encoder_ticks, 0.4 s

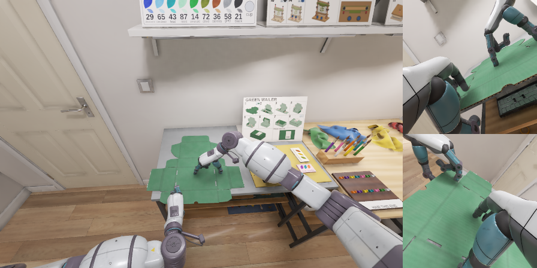R joints 48 35 -48 94 77 -71 -50, 603 -75 818, -4 1 -100, 4 100 1, 85, tips 21 -15 151, 22 127 153, 8 54 93. L joints 36 42 -85 123 -46 -88 96, 468 86 800, 56 9 -82, -82 -10 -57, 39, tips 22 -17 145, 22 -99 146, 8 -54 93. Torso joints 539. Base. Camera 146 -6 1524, 74 -6 -67, -8 -100 0
2594,2444,1496,3118,2926,1245,1482,85,21,-15,151,22,127,153,8,54,93,2454,2524,1083,3442,1526,1045,3137,39,22,-17,145,22,-99,146,8,-54,93,539,0,0,2048

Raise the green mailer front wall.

2594,2442,1492,3110,2919,1246,1477,70,20,-8,152,22,112,157,9,54,93,2490,2527,1118,3476,1609,1044,3091,39,22,-17,145,22,-99,147,8,-54,93,538,0,0,2048
